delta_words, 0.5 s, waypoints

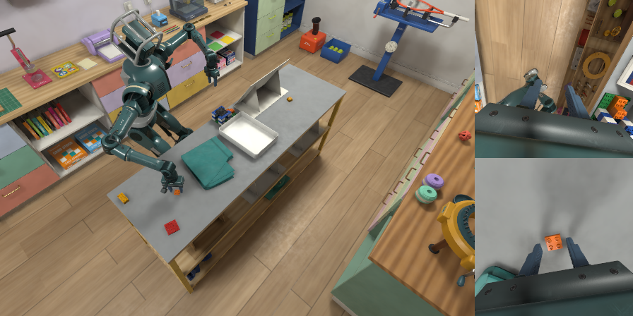R -332 1286 749, 2 100 0, -100 2 8, 48. L -172 1205 1603, 0 100 -1, 73 0 -68, 48. Base. Camera 2114, 1 80 60, 100 -1 0

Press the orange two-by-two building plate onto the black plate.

R down 8 tipaway 0 L up 1 away 1 tipaway 0 B500500500
